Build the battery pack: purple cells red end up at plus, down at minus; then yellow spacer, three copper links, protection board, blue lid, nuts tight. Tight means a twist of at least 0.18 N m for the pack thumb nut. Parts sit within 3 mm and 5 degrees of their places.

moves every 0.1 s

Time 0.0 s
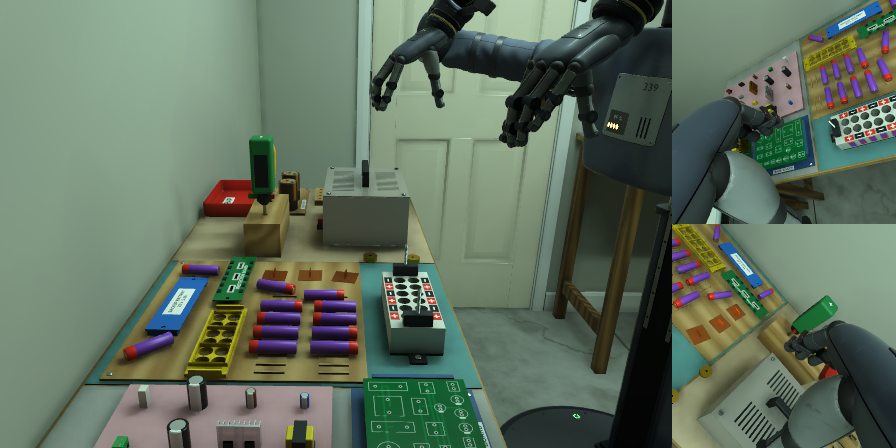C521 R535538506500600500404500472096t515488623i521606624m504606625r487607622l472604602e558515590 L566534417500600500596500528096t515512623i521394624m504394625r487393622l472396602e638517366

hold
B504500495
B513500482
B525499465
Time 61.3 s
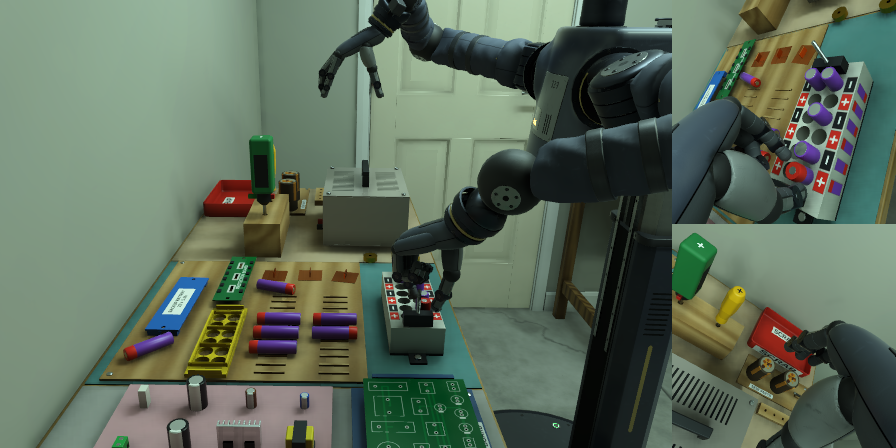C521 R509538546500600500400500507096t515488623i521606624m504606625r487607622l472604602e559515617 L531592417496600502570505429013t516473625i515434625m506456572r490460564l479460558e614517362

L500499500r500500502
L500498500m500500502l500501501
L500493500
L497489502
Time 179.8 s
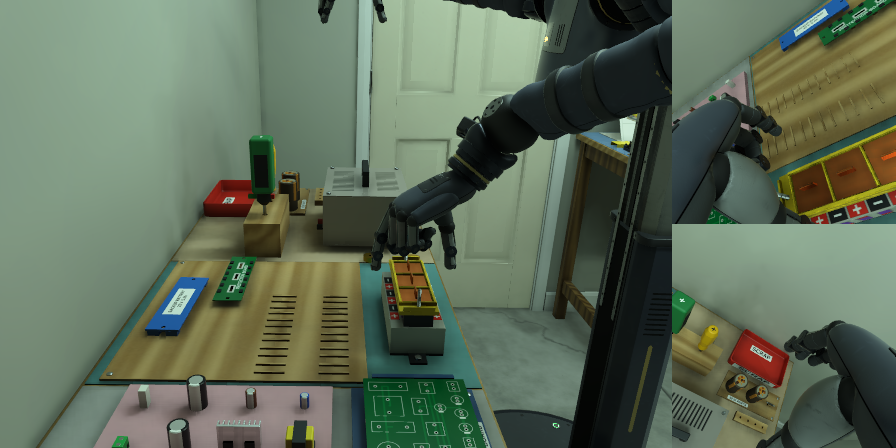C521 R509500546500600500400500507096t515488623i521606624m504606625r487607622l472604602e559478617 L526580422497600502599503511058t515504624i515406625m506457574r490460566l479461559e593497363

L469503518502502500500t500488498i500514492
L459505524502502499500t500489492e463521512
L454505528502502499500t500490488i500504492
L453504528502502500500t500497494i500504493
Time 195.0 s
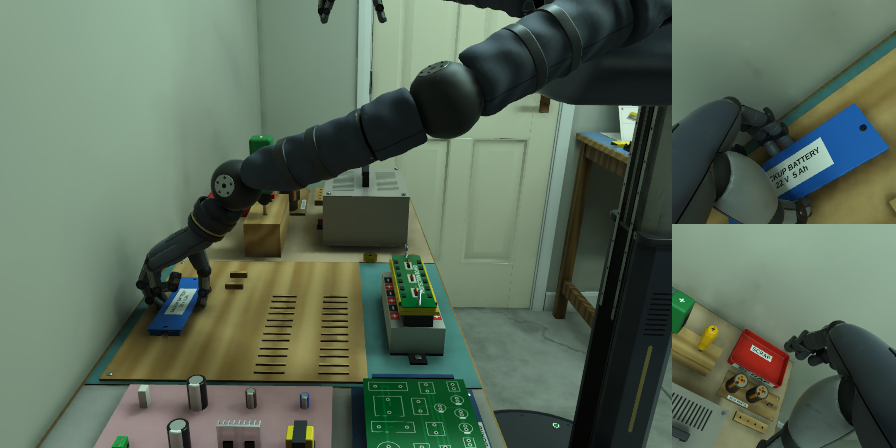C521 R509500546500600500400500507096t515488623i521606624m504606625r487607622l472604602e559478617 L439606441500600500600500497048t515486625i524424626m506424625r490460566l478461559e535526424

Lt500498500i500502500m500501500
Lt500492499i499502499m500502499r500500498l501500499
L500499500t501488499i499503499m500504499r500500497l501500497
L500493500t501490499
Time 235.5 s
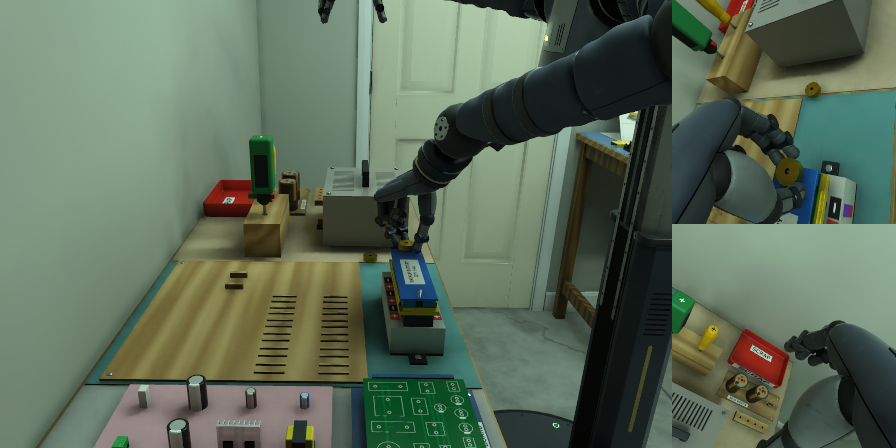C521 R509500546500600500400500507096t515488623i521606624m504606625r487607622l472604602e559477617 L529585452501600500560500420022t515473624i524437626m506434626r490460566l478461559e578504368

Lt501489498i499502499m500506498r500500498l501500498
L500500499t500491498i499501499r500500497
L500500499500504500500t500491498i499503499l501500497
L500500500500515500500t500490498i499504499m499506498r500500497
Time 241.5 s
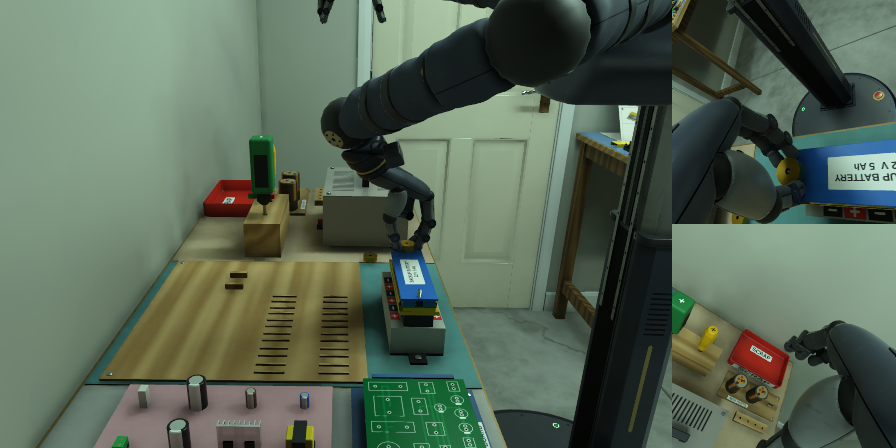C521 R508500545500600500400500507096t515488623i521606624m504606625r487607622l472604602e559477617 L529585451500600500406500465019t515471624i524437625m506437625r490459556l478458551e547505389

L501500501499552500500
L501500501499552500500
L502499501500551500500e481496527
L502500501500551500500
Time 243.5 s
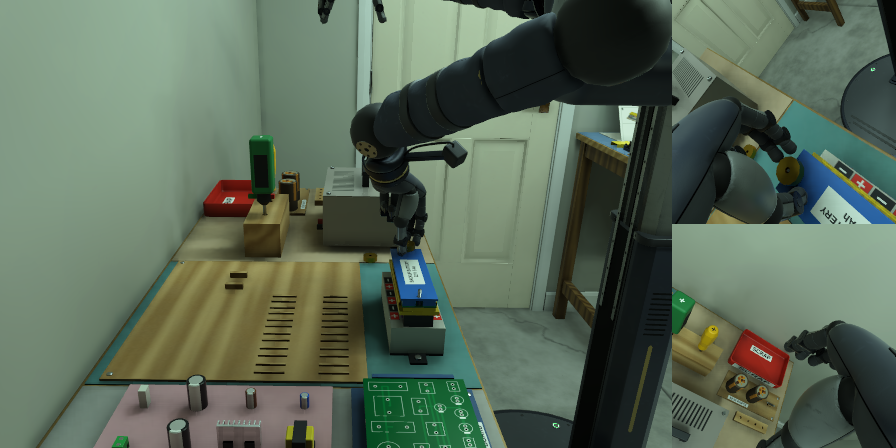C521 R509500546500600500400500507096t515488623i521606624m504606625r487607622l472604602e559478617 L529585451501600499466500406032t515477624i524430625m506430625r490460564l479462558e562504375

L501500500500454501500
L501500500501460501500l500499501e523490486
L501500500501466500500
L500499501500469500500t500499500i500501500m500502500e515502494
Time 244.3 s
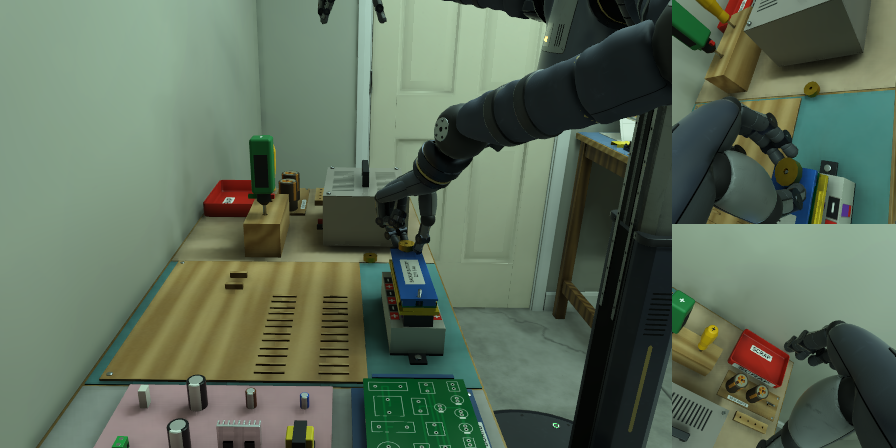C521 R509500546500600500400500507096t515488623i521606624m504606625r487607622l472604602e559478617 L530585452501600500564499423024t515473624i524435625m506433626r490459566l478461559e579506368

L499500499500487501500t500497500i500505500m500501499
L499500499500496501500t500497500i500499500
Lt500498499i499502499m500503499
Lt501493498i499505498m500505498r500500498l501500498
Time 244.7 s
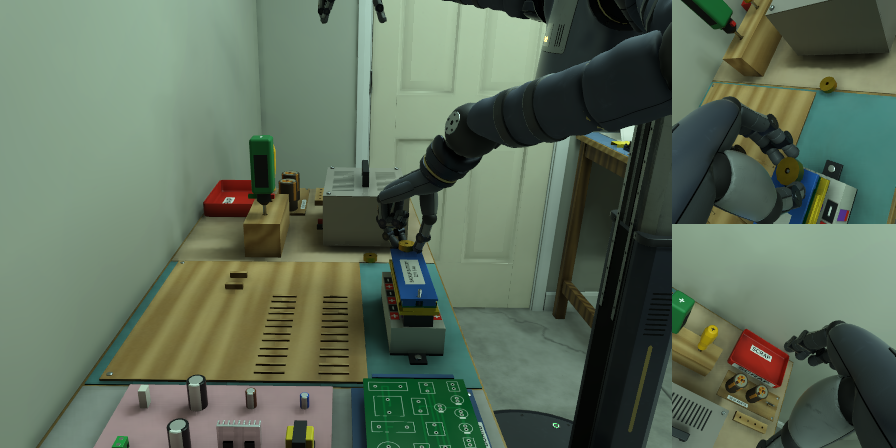C521 R509500546500600500400500507096t515488623i521606624m504606625r487607622l472604602e559478617 L529585451500600500573500432022t515472624i524435626m506434625r490459566l478461559e580507368

L500500500500506500500t501485496i498510497m500509497r500500497
L500500500500518500500t502478493i498514496m500512496l501500497
L500500500500528500500r500500497e486483502
L500500500500531500500t502478492r500500497l500500498
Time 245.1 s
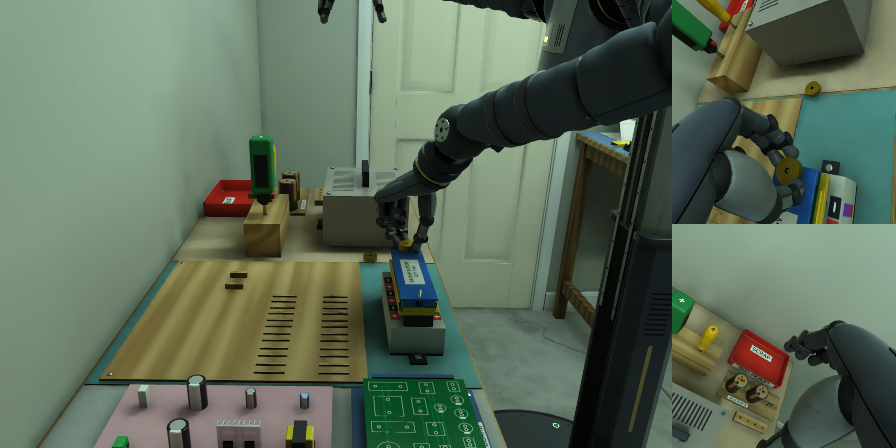C521 R509500546500600500400500507096t515488623i521606624m504606625r487607622l472604602e559477617 L529585451500600500555500417018t516470624i524437625m506436625r490460563l479461557e578504368

L500500500500530500500t501479493i498512496m499509496l500500498
L501500500500529500500t501476491i498514495m499510495r500500497l500499498
L501500500500532500500l501499498
L500500500500538500500t500479493i498512496m500509497r500499497l500499498
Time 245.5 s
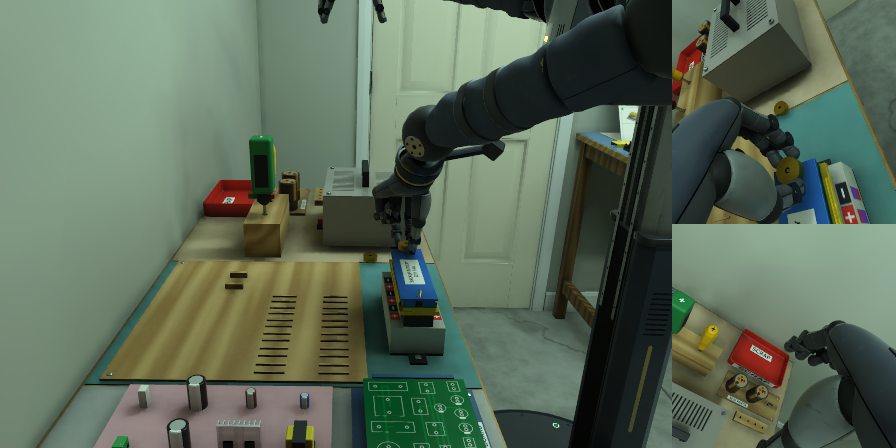C521 R509500546500600500400500507096t515488623i521606624m504606625r487607622l472604602e559477617 L529585451500600500520500402017t517469624i525438625m505437624r490460560l479460554e571502370

L500500501500543499500t499480493l500499498
L500500501500545499500e470506518
L501500501500546500500t500477491i497513495m500511495r499499498l500499498
L501499501500546500500t500474490i497514495m500512495
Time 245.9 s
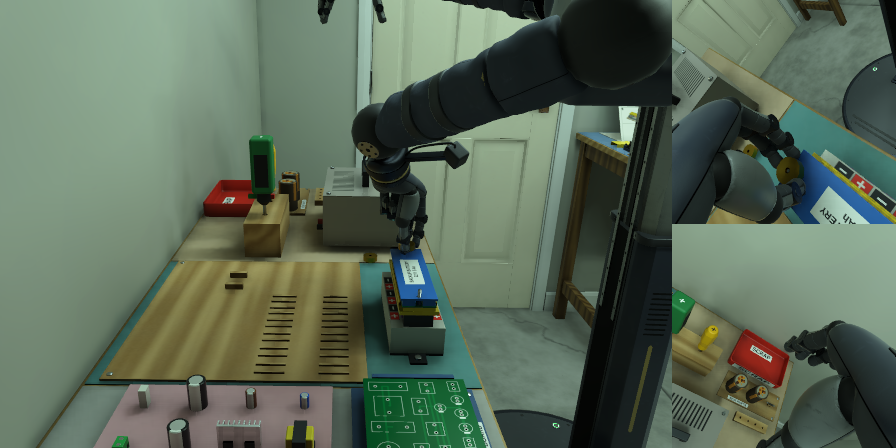C521 R509500545500600500400500507096t515488623i521606624m504606625r487607622l472604602e559478617 L529585451500600500450500413017t517469624i525438625m505437625r490459557l479459552e560505377

L501500501500546500500t500471488i497516494m500513494e469504526
L501500501500546500500r500498499
L501499501500546500500t500471487
L502499501500546500500r500499500e474500528
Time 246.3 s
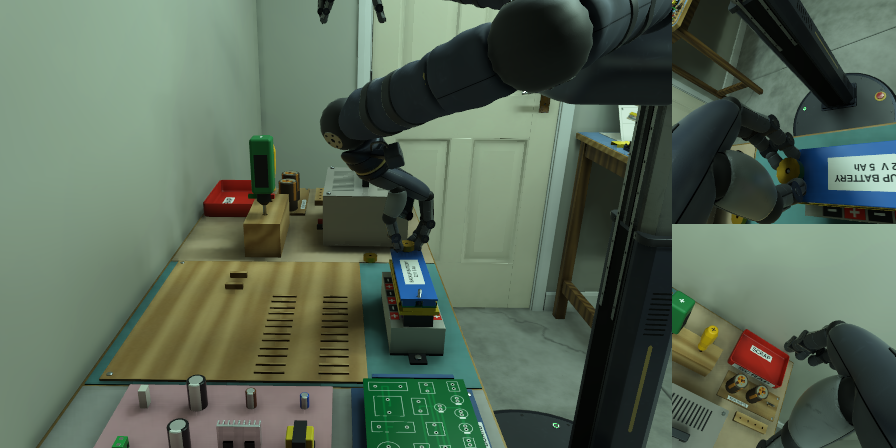C521 R508500545500600500400500507096t515488623i521606624m504606625r487607622l472604602e559477617 L529585451500600500407501463016t518469624i525439625m505438624r490457556l478458551e547507389

L502500501499546500500
L502500501499546501500t497471487e478495527
L502499500499542501500
L502499500500532500500e487493517
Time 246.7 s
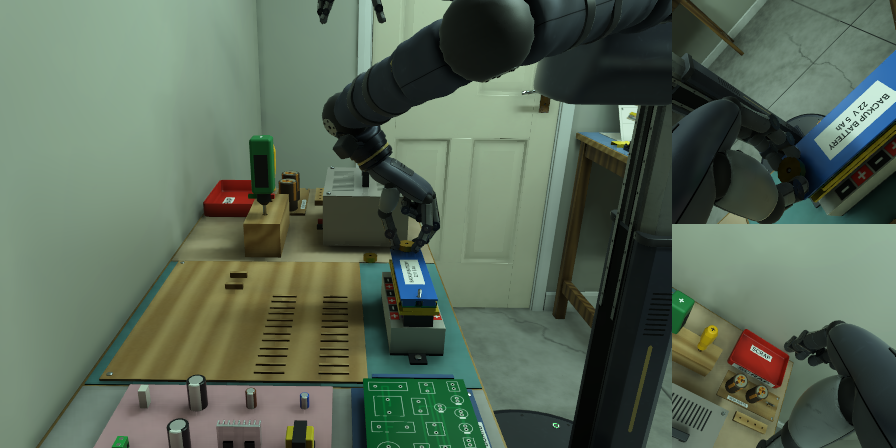C521 R508500546500600500400500507096t515488623i521606624m504606625r487607622l472604602e559477617 L529585452500600500404500527015t520469623i525438625m504439624r490457556l478458551e538505399

L502499500500521500500t494471488
hold
L501499499499503501500
Lt492471487m501510495
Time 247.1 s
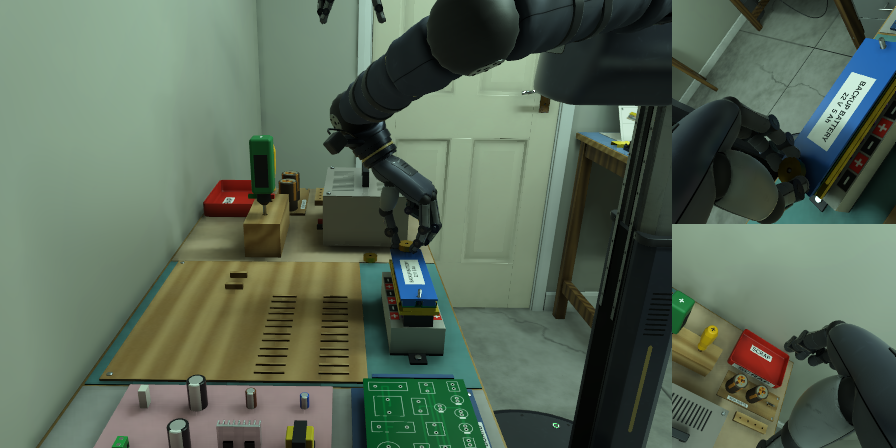C521 R508500546500600500400500507096t515488623i521606624m504606625r487607622l472604602e559477617 L529585452501600500410500544015t520469623i525438625m504439624r490457556l478458551e536504402

hold
L501499499500506500500
L502499499500518500500t491471487
L502499499500524501500
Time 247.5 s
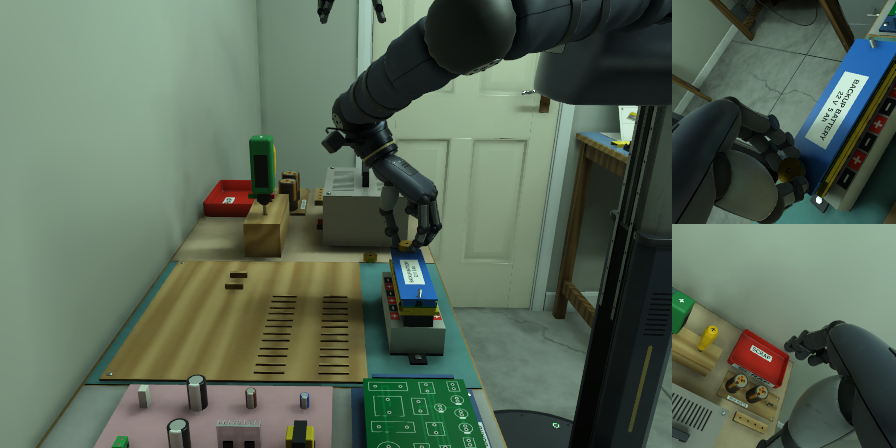C521 R508500546500600500400500507096t515488623i521606624m504606625r487607622l472604602e559477617 L529585452501600500416501554015t520469623i525438625m504439624r490457556l478458551e535504404

L502499499500516501500
Lt491471487
hold
hold
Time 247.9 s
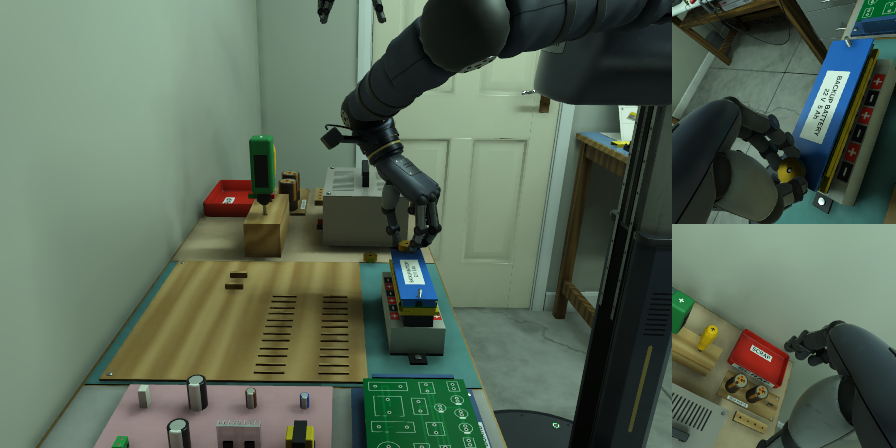C521 R508500546500600500400500507096t515488623i521606624m504606625r487607622l472604602e559477617 L529585452500600500424500565015t519469623i525438625m504439624r490457556l478458551e535504405

L501491499t490471487m502510495
L501483499t497479493i497512496m501508497
L502478499500499501500t499493498i499505499m500504498
L501482501500497501500t508510503i501494501m498499499
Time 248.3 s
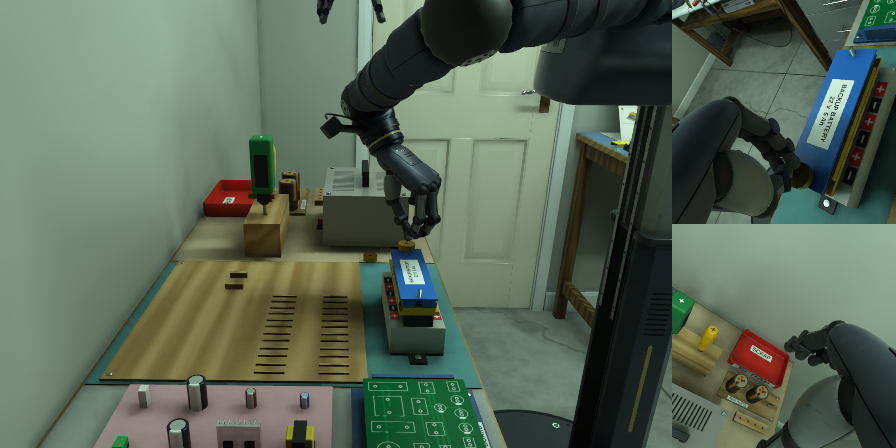C521 R508500546500600500400500507096t515488623i521606624m504606625r487607622l472604602e559477617 L529580451500600500424500565000t513454619i523447623m506443623r490457556l478458551e535501403

L500491504500491500500t503524505i501485502m499485502r500501502l500501501
L496497508500484500500i500485501m501486502r500502506l501502505e499498501
L495500510500480500500r500501504l500502504
L496501510500480500500t499505501r500503504l501502504
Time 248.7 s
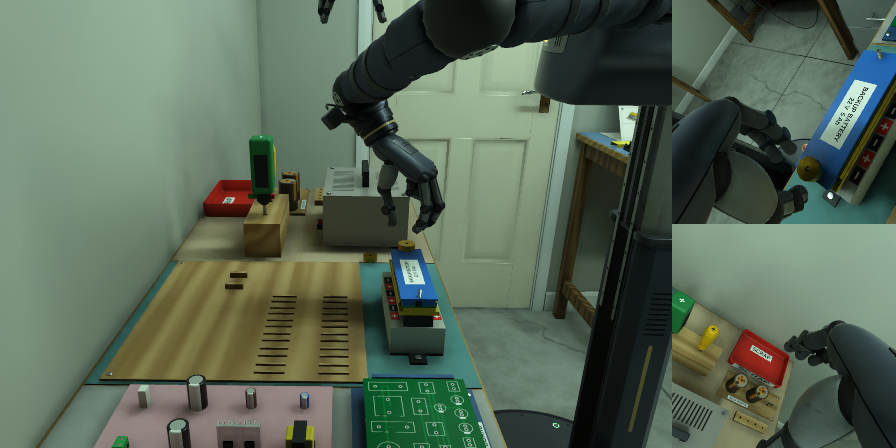C521 R509501546500600500400500507096t515488623i521606624m504606625r487607622l472604602e559478617 L528577454500600500412500548032t516477624i524430625m506429625r490459560l479460554e535500403

L498501509500481500500r500501505l500501505
L498502509500481500500
L498502509500481500500t499500500
L497502510500481500500r500500502
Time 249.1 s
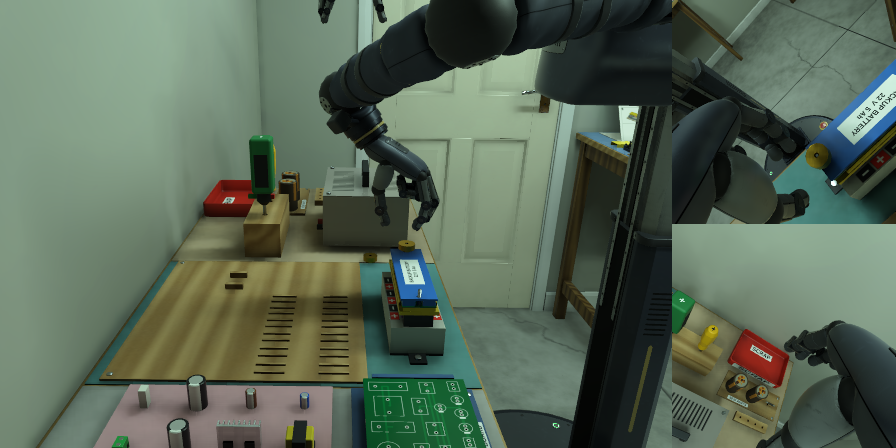C521 R509500546500600500400500507096t515488623i521606624m504606625r487607622l472604602e559478617 L527578458500600499402501521036t516479624i524428625m506428625r490460565l478461559e535503403

L496502510500480500500r500500501
L497503509500480500500e502501497
L497503509501481501500
L497502509501481501500
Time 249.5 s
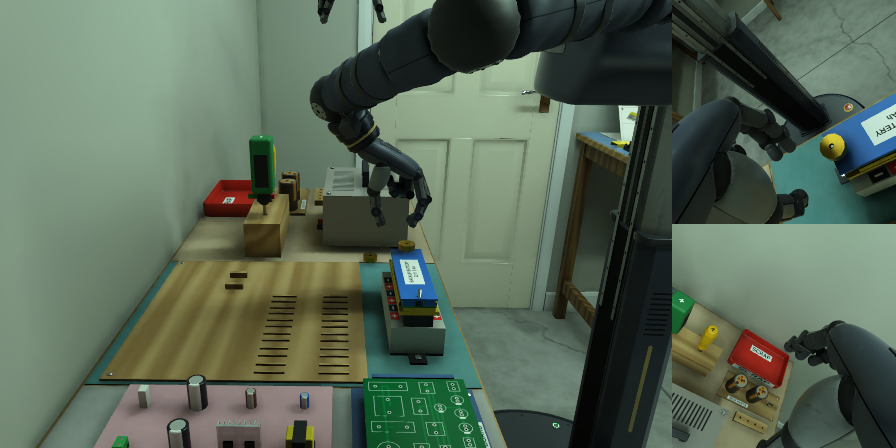C521 R509500546500600500400500507096t515488623i521606624m504606625r487607622l472604602e559477617 L525579463500600500400500491036t515479624i524428625m506428625r490460566l478461559e536504402

L498503509500481500500
L498503509500481500500
L497504509500481500500
L497503509500480500500
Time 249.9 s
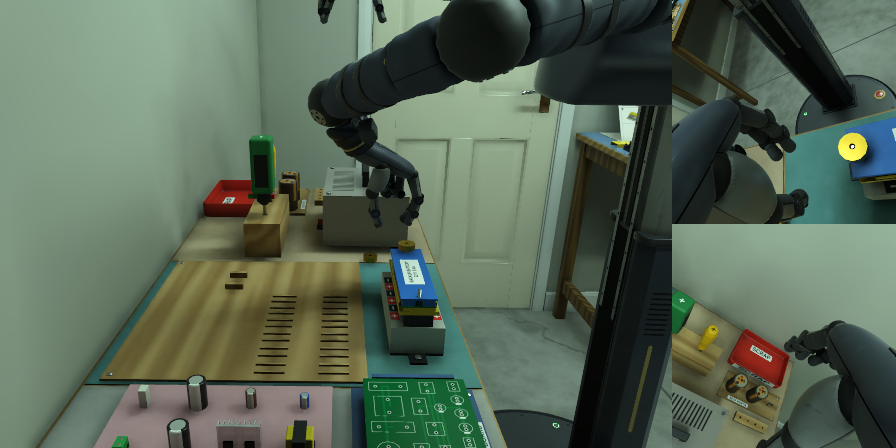C521 R509500546500600500400500507096t515488623i521606624m504606625r487607622l472604602e559478617 L524581467500600499407500463036t515479624i524428625m506428625r490460566l478461559e538506399

L498503509501480500500e505501493
L498504509501481500500
L497504509500481501500
L497504509500481500500
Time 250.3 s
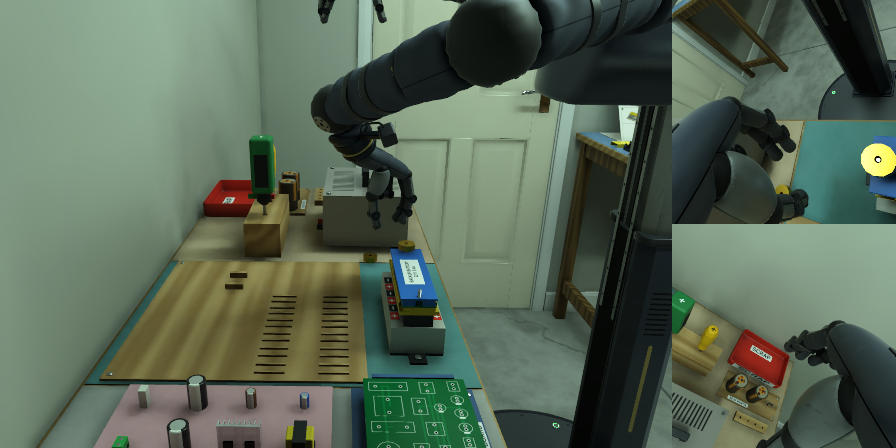C521 R509500546500600500400500507096t515488623i521606624m504606625r487607622l472604602e559477617 L523582471500600500422500438036t515479624i524428625m506428625r490460566l478461559e540507397

L497504509500481500500
L498504508500481500500
L498504508500481501500e505499493
L497504508501481501500e504498494
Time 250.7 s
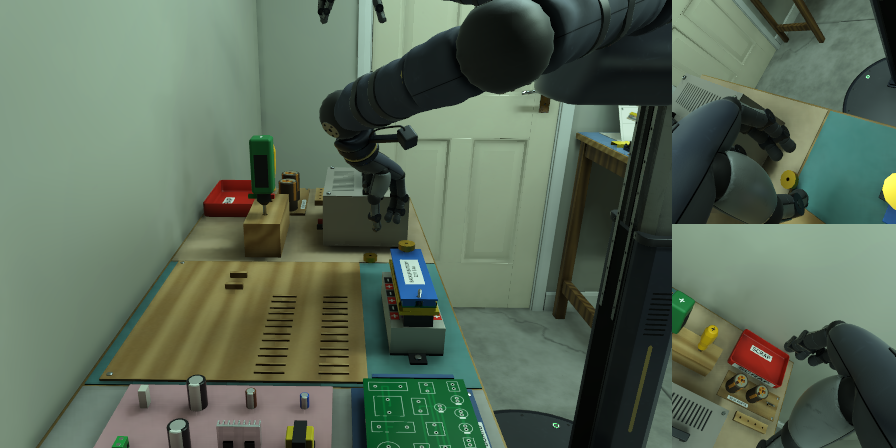C521 R509500546500600500400500507096t515488623i521606624m504606625r487607622l472604602e559478617 L522584474500600499443500418036t515479624i524428625m506428625r490460566l478461559e543508394

L497504509501480500500
L498505509500480500500
L498506508500481500500
L497506508500481500500
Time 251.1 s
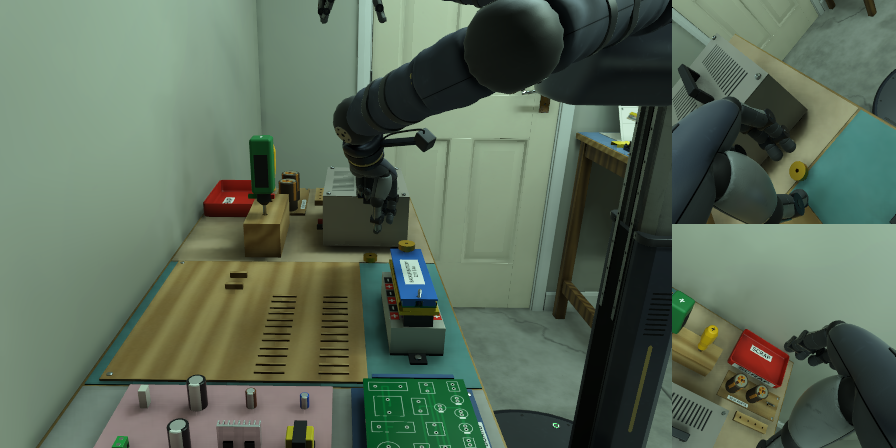C521 R509500546500600500400500507096t515488623i521606624m504606625r487607622l472604602e559478617 L521586478501600500469500405036t515479624i524428625m506428625r490460566l478461559e544508392

L498505508500481500500
L498505508500481501500
L498506508500481501500e498495501
L497506508500480500500e497495502
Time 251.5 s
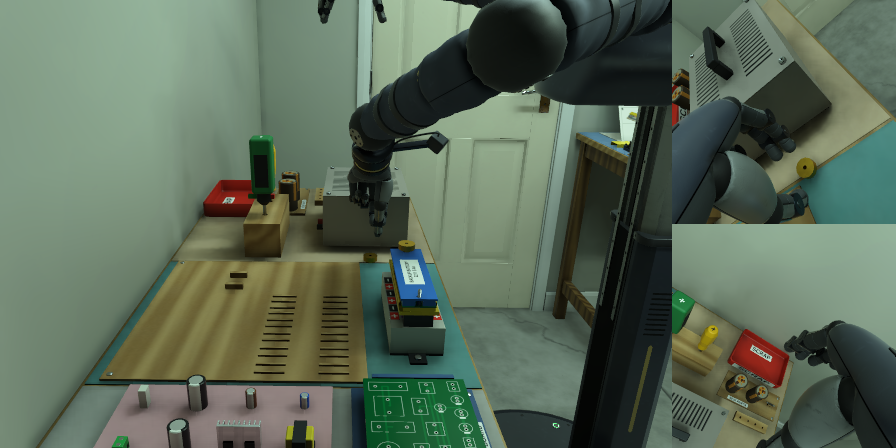C521 R509500546500600500400500507096t515488623i521606624m504606625r487607622l472604602e559477617 L520589481500600500494500400036t515479624i524428625m506428625r490460566l478461559e544507392

L498506507500480500500e498499502
L498507507500480500500
L498507507501481500500
L498507507500481500500
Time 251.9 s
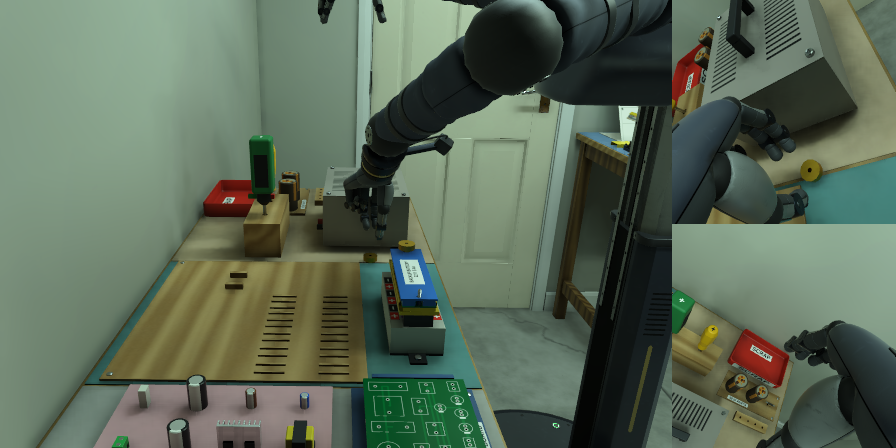C521 R509500546500600500400500507096t515488623i521606624m504606625r487607622l472604602e559478617 L518592485500600500526500404036t515479624i524428625m506428625r490460566l478461559e544509393

L499508506500480500500
L498508505500480500500
L498509504500480501500
L498509504500480501500
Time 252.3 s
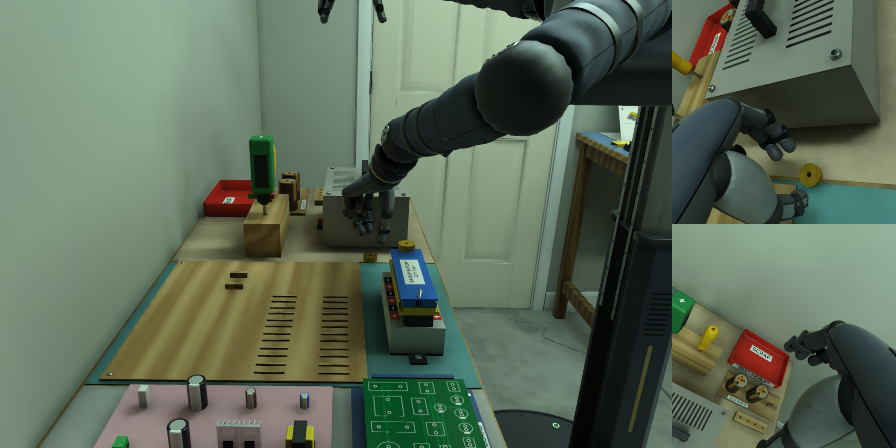C521 R509500546500600500400500507096t515488623i521606624m504606625r487607622l472604602e559478617 L518596487500600500553500415036t515479624i524428625m506428625r490460566l478461559e549520393

L499509503500482500500
L500508501500485500500
L500506500500489500500
L500503501500494500500
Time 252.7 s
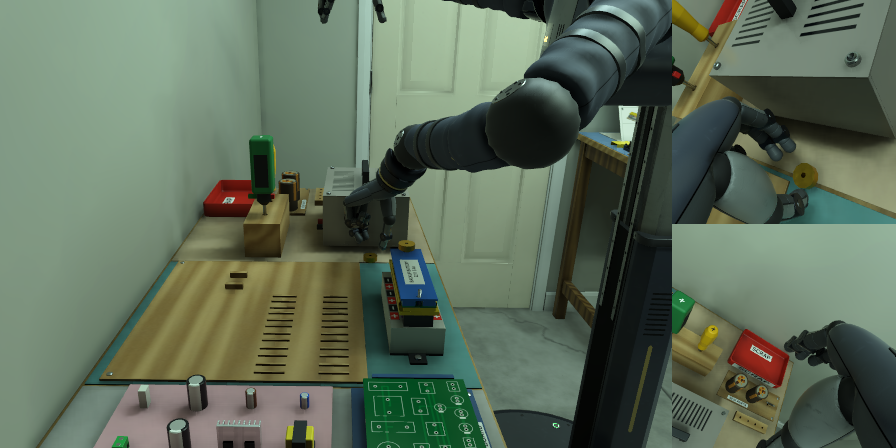C521 R509500546500600500400500507096t515488623i521606624m504606625r487607622l472604602e559478617 L518599488501600500571500430036t515479624i524428625m506428625r490460566l478461559e552528395

L500501501500497501500
hold
L501500500500500500500
L500500499
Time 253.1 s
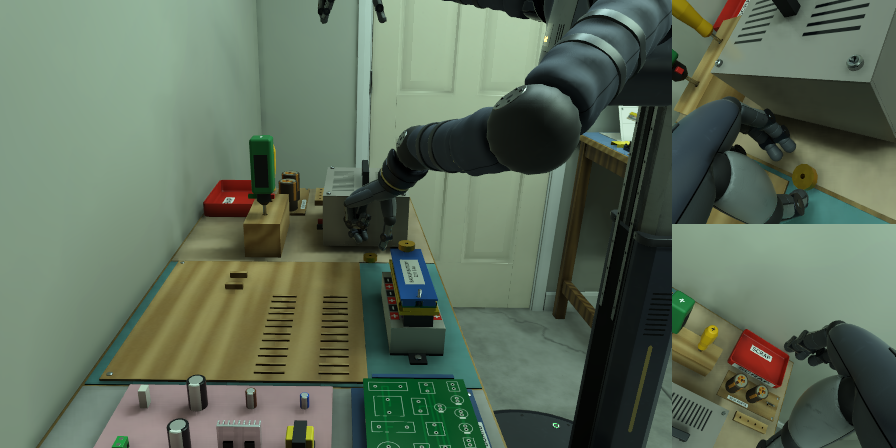C521 R509500546500600500400500507096t515488623i521606624m504606625r487607622l472604602e559478617 L518599488500600500573500432036t515479624i524428625m506428625r490460566l478461559e553529395

hold
L500501500
L500507500
L500514500
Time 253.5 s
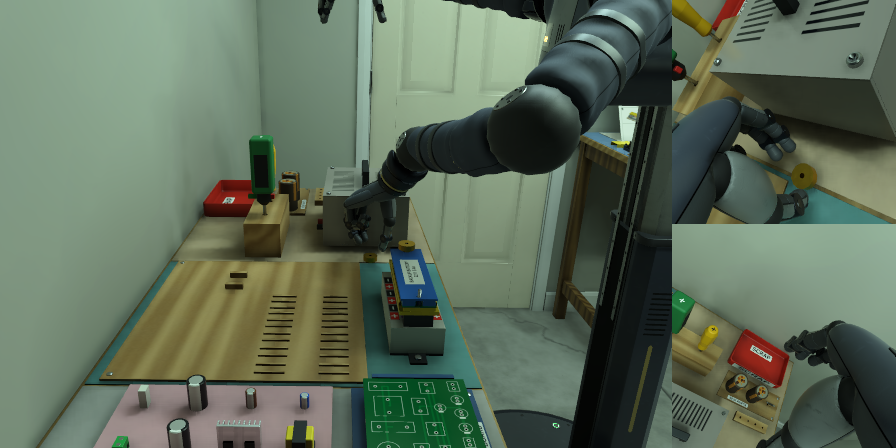C521 R509500546500600500400500507096t515488623i521606624m504606625r487607622l472604602e559478617 L517600488500600500573500431036t515479624i524428625m506428625r490460566l478461559e553530395

L500515500
L500513500
L500509500
L500506500
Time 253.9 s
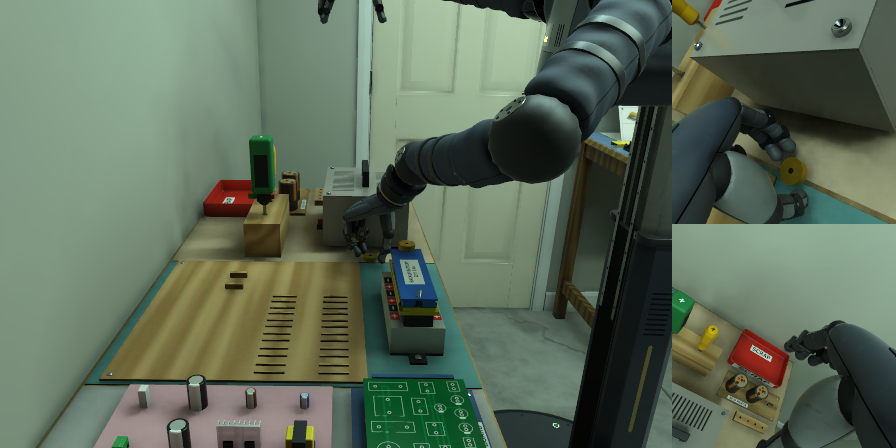C521 R509500546500600500400500507096t515488623i521606624m504606625r487607622l472604602e559478617 L517606488500600500573500431036t515479624i524428625m506428625r490460566l478461559e554532396

hold
hold
L500500500t500496500i500503500m500503500
Lt500495500m500504500
Li500504500m500504500
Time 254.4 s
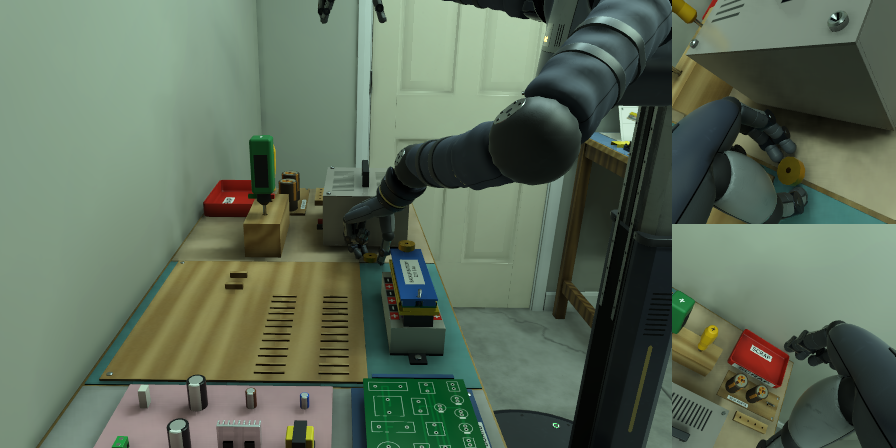C521 R509500546500600500400500507096t515488623i521606624m504606625r487607622l472604602e559478617 L517607488500600500573500431031t515476624i524430625m506431625r490460566l478461559e554533397

Lt500496500i500503500m500504500
Lt500496500i500503500m500504500
Lt500496500i500503500m500504500
Lt500496500i500503500m500504500
Lt500501500i500503500m500499500
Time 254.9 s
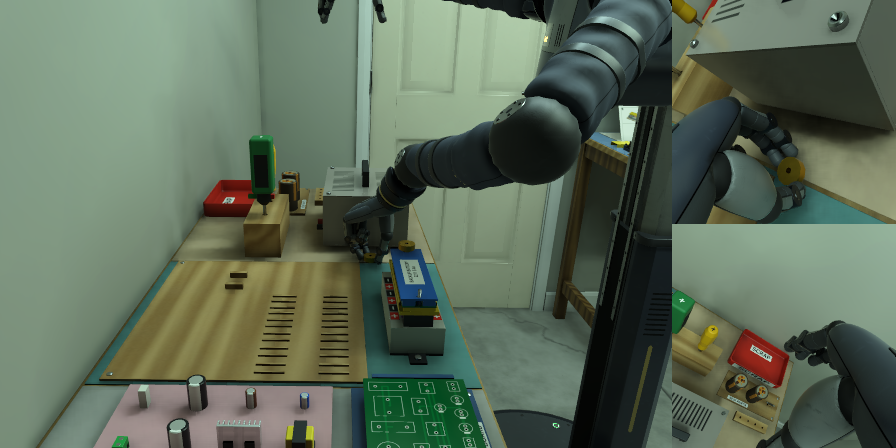C521 R509500546500600500400500507096t515488623i521606624m504606625r487607622l472604602e559478617 L517607488500600500573500431021t515472625i524435625m506435626r490460566l478461559e554533397

Li500504500
Lt500496499i499500500m500502499
Lt501490498i500501500m500505499r500500498l501499499
Lr500500497l501499497
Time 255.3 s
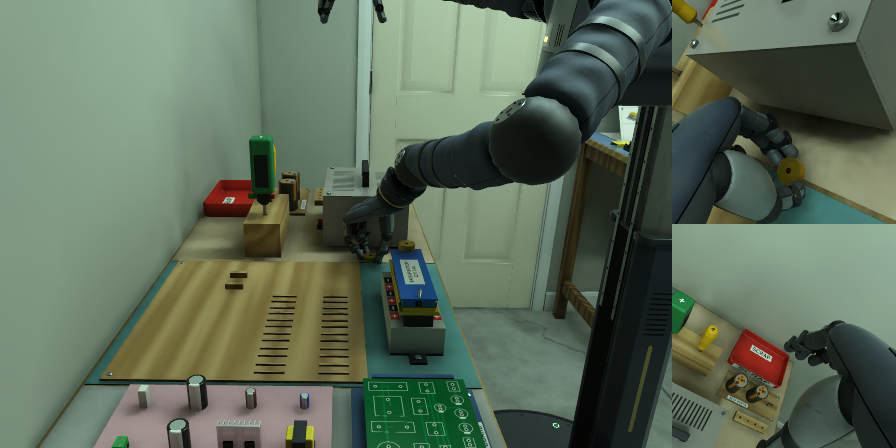C521 R509500546500600500400500507096t515488623i521606624m504606625r487607622l472604602e559478617 L517607488500600500573500431020t515471624i524435625m506435625r490460565l479461559e554533397

L500499500t501493498i500502499
L500494500t500493498i499503499r500500497
L500486498500499500500t500492498i499504499m500506498r500500497l500500498e497491496
L502472492500493500500l500500498e500487490
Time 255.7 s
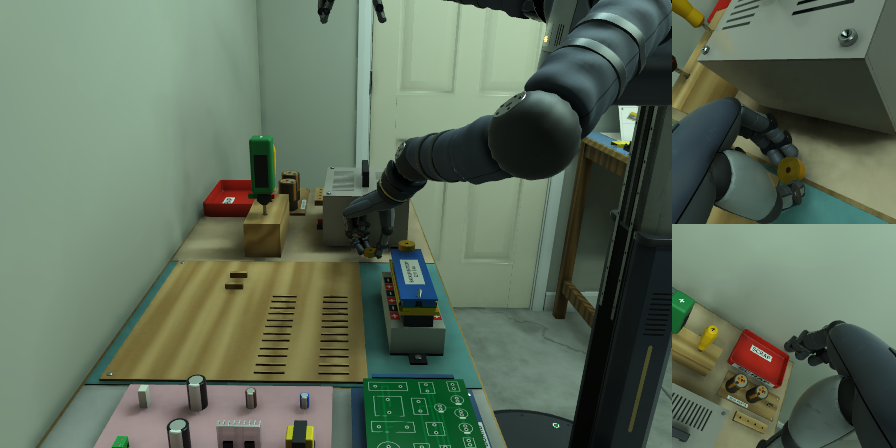C521 R509500546500600500400500507096t515488623i521606624m504606625r487607622l472604602e559477617 L517602487500600500574500433020t516470624i523436625m506435626r490460561l479460556e554531396

L503461483500486500500t500491498r500500497l500499498
L504461472500483500500t500490498l501499498
L506468464500483500500t500489497i499504498m500506497r500499497l500499498
L507475458499483500500t500488496i499505498m500507497l500499498
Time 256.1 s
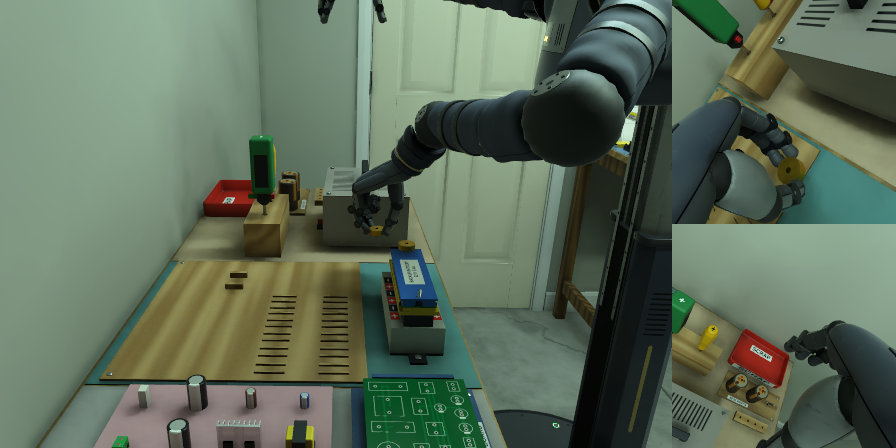C521 R509500546500600500400500507096t515488623i521606624m504606625r487607622l472604602e559477617 L519587474500600501588501453019t515470624i523436625m506436625r490459558l479459553e559525386

L507479455499483500500r500499498l500500498
L506483454500482499500t500488497r500499498l500499498e526478472
L507487453500482499500e527476474
L507489452500483500500e529474476
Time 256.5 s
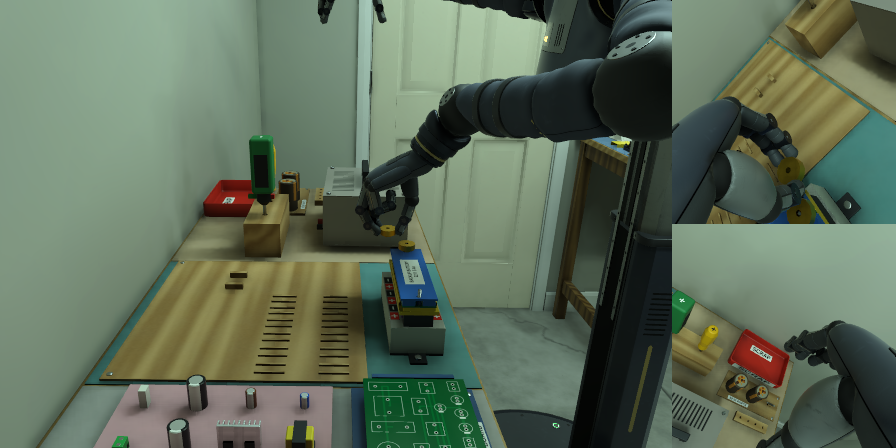C521 R509500546500600500400500507096t515488623i521606624m504606625r487607622l472604602e559478617 L522580454500600501598500478019t515470624i523436625m506436625r490458556l478458551e570516374

L508492452499483500500r499498499
L508494451500483500500
L507497451500483500500
L507499451500483500500
